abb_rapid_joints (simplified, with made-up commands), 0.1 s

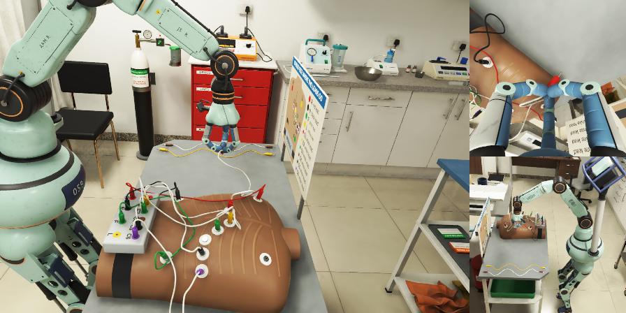R joints 0 29 90 -7 54 -15, 542 -28 180, 3 -9 -100, 95 32 0, 0, tips 0 -8 132, 7 3 129, -6 7 133. Torso joints 303. Base. Camera 538 -828 631, 5 86 -50, 100 -2 6
MoveAbsJ [0.4,29.1,89.9,-6.6,53.7,-15.2], v10, fine, tool0;
g_MoveTo 0.4;
Set_thumb [0.0,-8.1,132.4];
Set_index [6.9,3.4,129.4];
Set_middle [-5.9,6.6,133.2];
Set_torso [302.9];
Set_base [0.0,0.0,0.0];

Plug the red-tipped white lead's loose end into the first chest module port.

MoveAbsJ [-2.2,24.7,96.1,-22.6,57.0,-4.2], v800, fine, tool0;
g_MoveTo 0.0;
Set_thumb [0.0,-0.2,126.5];
Set_index [0.8,-0.1,124.5];
Set_middle [4.4,-2.3,124.0];
Set_base [0.0,0.1,0.0];
